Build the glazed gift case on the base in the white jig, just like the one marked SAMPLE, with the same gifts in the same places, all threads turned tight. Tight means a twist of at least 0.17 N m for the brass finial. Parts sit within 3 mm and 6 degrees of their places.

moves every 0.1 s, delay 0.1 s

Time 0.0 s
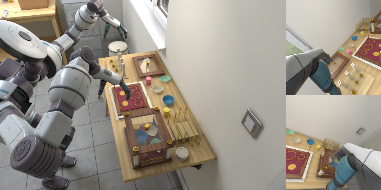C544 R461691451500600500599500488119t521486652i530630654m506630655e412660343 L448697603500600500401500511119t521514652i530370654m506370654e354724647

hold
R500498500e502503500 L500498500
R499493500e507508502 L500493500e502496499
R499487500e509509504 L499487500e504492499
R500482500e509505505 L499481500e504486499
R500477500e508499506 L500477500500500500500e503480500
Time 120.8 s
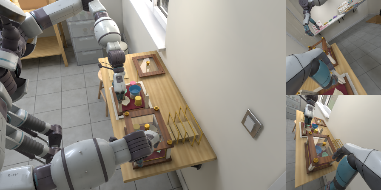C544 R503706375500600500551500586090t521503653i534613654m509613655e388651312 L464732480500600500471500596006t522462653i524426655m509444579e413629598

hold
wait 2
L500500500499500500500
L500502500498500501500
L500504500
L500506500
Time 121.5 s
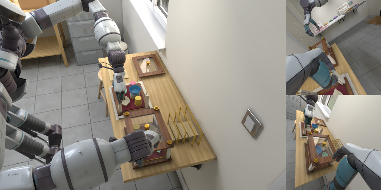C544 R502706375500600500551500586090t521503653i534613654m509613655e388651312 L464732480500600498471502596006t522462653i524426655m509444579e413630598

L500506500
L500505500
L500503500
hold
hold
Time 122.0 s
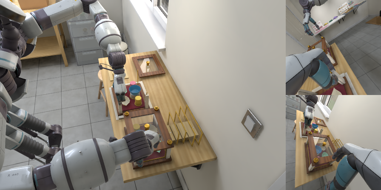C544 R503706375500600500551500586090t521503653i534613654m509613655e388651312 L465734480499600498471502596006t522462653i524426655m509444579e413632598

hold
Lt500496499i500504499
Lt499500500i500501500
Lt500501500i500499500
hold
Lt501501500i500499500
Li500499500
Lt500505500i499495500m500500501
Lt500508500i499490499m500499504
Lm500501508
Lt500503500m500501505
Lt500499500m500502509
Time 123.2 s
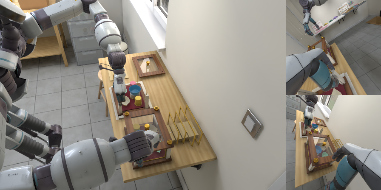C544 R503706375500600500551500586090t521503653i534613654m509613655e388651312 L465734480499600498471502596020t522470653i523416655m509444583e413632598

Lm500500506
Lm500500503
Lm500500503
hold
hold
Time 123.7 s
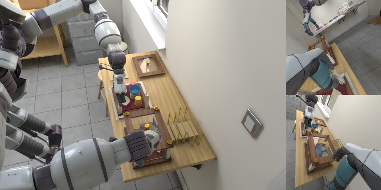C544 R503706375500600500551500586090t521503653i534613654m509613655e388651312 L465734480499600498471502596019t522470653i523414654m509446592e413632598

L500488500t499501500i499499500e498494501
L500475501e494486504
L499466508500497500500e487478510
L498464517500493500500e481473514
L496472531500489500500e473474521
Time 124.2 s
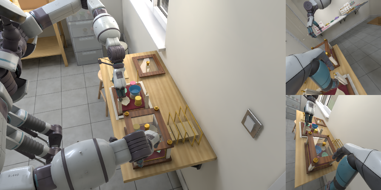C544 R503706375500600500551500586090t521503653i534613654m509613655e388652312 L464724483500600498468502595020t521470653i522413654m509446593e410627600

L497480544500487500500e466474526
L495492551500485501500
L496494551500484500500e461493532
L496496551501483500500e460503534
L495499551501483501500e459513535
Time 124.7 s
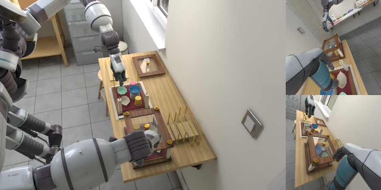C544 R503706375500600500551500586090t521503653i534613654m509613655e388652312 L463716507501600497444503583020t521470653i522413654m509446593e392616615

L495501551501482501500e459518533
L495503552501481500500e459514528
L496502551501481500500e459511525
L495503550501481500500e459524525
L496503551501481500500
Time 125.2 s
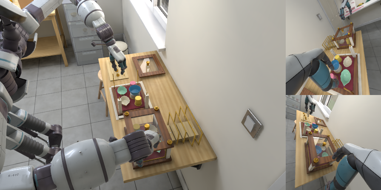C544 R503706375500600500551500586090t521503653i534613654m509613655e388652312 L460716535501600498419502559020t521470653i522413654m509446593e370624632

L496505552501481500500
L496506551501481500500
L496506551501481500500e466511511
L496506551501481500500e468508509
L496506551501481501500
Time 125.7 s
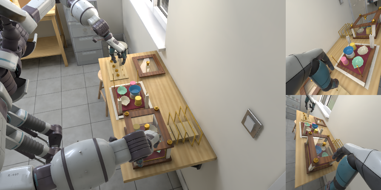C544 R503706376500600500551500586090t521503653i534613654m509613655e388651312 L458719563501600499404502526020t521470653i522413654m509446593e349634642

L496506551501482501500
L497507551501483500500
L497507551501483500500e476509505
L496508550501484500500e479507503
Re500500500 L496508549501485500500e479513503
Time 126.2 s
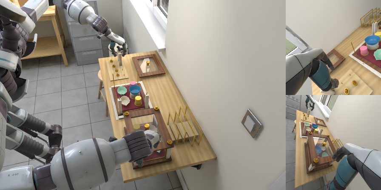C544 R503706376500600500551500586090t521503653i534613654m509613655e388651312 L456723591501600499400501493020t521470653i522413654m509446593e333640645

L497507546501487500500e482514502
L497506538501490500500
L498504527501493500500
L499503514
hold
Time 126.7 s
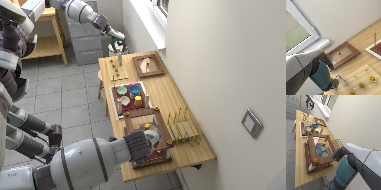C544 R502706376500600500551500586090t521503653i534613654m509613655e388652312 L455726611501600499403501474020t521470653i522413654m509446593e324645647

hold
hold
hold
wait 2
L500507500500499501500
L500514500
